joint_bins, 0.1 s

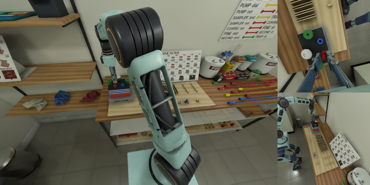R joints -33 29 -14 77 7 75 110, 531 219 232, -1 0 -100, -100 3 1, 20. Torso joints 352. Base. Camera -1 124 638, 68 -9 -73, -14 -99 0

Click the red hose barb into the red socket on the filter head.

128 129 128 128 128 128 128 0 128 128 128 128
